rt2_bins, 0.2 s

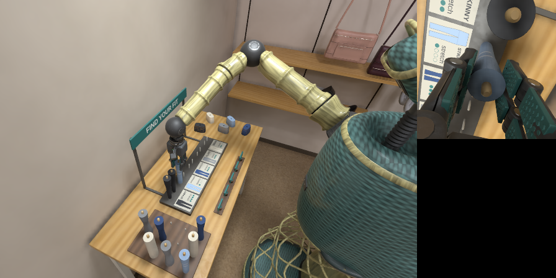R 750 -47 165, 0 0 -100, 100 -8 0, 34. Camera 413 579 963, 21 -71 -67, -95 -32 4

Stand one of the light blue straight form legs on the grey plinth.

0 128 128 128 128 127 128 128
